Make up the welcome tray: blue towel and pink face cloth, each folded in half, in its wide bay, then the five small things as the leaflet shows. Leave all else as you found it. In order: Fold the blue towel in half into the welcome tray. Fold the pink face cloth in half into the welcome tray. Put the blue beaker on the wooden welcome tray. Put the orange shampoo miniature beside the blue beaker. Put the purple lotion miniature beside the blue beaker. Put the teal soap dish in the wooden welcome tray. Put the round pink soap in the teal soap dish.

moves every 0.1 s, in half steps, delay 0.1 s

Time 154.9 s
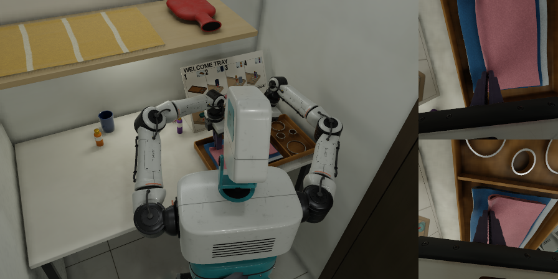C544 R557765538473596487542500409004e611704480 L518765519510599505542500409004e457684465

L500500500
R500500500 L500500500500500500500
hold
hold
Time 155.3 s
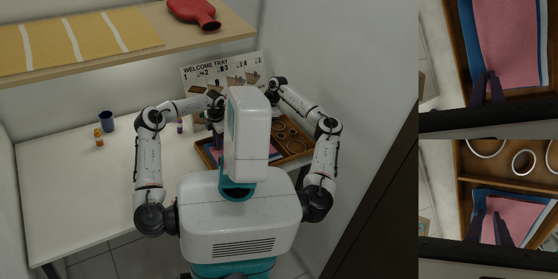C544 R557765538473596487542500409025e611704481 L518765519510599505543500409025e457684465

hold
R500496500 L498496501
R497472505 L498470507
R494444508 L493444511500498500506
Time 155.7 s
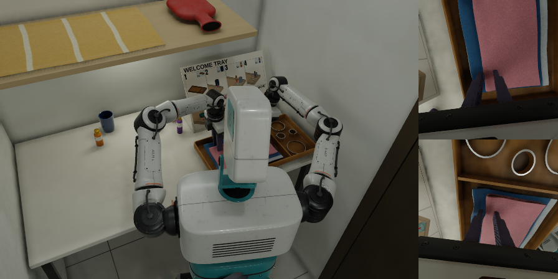C544 R557763539473595487542500409025e610703481 L517763520511599505543500409025e457684465

R495434497500498500500 L474438504500492497500
R499440483502498499500 L453448498503484495518
R498454470502498499500 L431466493505476490500
R499470459500496497500 L413484490507468489513e407470459
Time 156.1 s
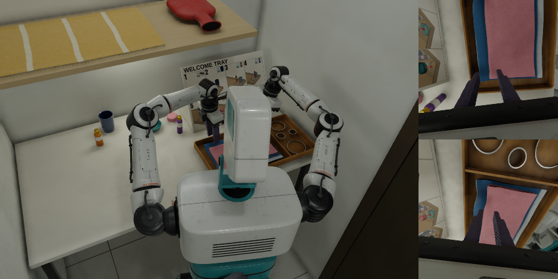C544 R557750536474596488543501410025e611697479 L508752520514599509553500415043e447678460

R498480454502494496500e531478481 L404494490507466489500
R498480454502494496500e528478481 L404494490508466491512
R498478454500496497500e525484484 L403492491508464491500
R499480456500496497500e522488486 L403492494508464491513
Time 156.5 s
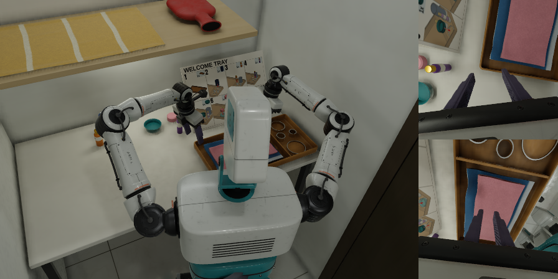C544 R556745525477597489547501412025e617693475 L484750518518596521576500434077e427673448

R499480456500496497500e521490487 L402494499509466492500
R498480454500496497500 L402494505510466494512
R496478456500496497500 L401494511509466495500e438522453
R498478457500496497500 L402492515510466497500e442532457
